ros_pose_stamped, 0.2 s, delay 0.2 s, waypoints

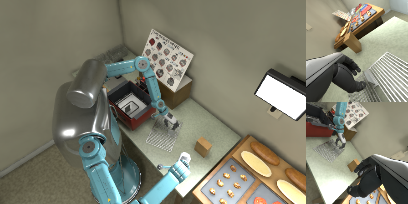R 443 -320 1132, 0 0 -100, 64 77 0, 45, tips 15 17 124, 21 76 125, 4 77 125. L 495 56 891, 1 0 -100, -82 57 0, 30, tips 15 -25 124, 21 -69 125, 4 -70 125. Base. Camera 237 -672 2139, 11 61 -78, 98 -19 -1
right_pose: {position: {x: 0.4434, y: -0.3197, z: 1.1319}, orientation: {x: 0.340, y: 0.940, z: -0.002, w: 0.001}}
right_gripper: {position: 0.0449}
right_thumb: {thumb_x: 0.0149, thumb_y: 0.0169, thumb_z: 0.1241}
right_index: {index_x: 0.0211, index_y: 0.0764, index_z: 0.1254}
right_middle: {middle_x: 0.0041, middle_y: 0.0772, middle_z: 0.1252}
left_pose: {position: {x: 0.4953, y: 0.0556, z: 0.8914}, orientation: {x: -0.465, y: 0.886, z: -0.001, w: 0.003}}
left_gripper: {position: 0.0299}
left_thumb: {thumb_x: 0.0150, thumb_y: -0.0245, thumb_z: 0.1242}
left_index: {index_x: 0.0215, index_y: -0.0690, index_z: 0.1252}
left_middle: {middle_x: 0.0040, middle_y: -0.0698, middle_z: 0.1249}
base: {forward: 0.0000, left: 0.0000, turn_left: 0.000}

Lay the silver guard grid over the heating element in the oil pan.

right_pose: {position: {x: 0.4428, y: -0.3199, z: 1.1319}, orientation: {x: 0.340, y: 0.940, z: -0.001, w: 0.000}}
right_gripper: {position: 0.0460}
right_thumb: {thumb_x: 0.0151, thumb_y: 0.0172, thumb_z: 0.1241}
right_index: {index_x: 0.0211, index_y: 0.0758, index_z: 0.1252}
right_middle: {middle_x: 0.0041, middle_y: 0.0777, middle_z: 0.1252}
left_pose: {position: {x: 0.4950, y: 0.0566, z: 0.8429}, orientation: {x: -0.461, y: 0.887, z: -0.004, w: 0.000}}
left_gripper: {position: 0.0302}
left_thumb: {thumb_x: 0.0148, thumb_y: -0.0246, thumb_z: 0.1243}
left_index: {index_x: 0.0212, index_y: -0.0707, index_z: 0.1257}
left_middle: {middle_x: 0.0040, middle_y: -0.0696, middle_z: 0.1248}
base: {forward: -0.0001, left: 0.0001, turn_left: 0.000}
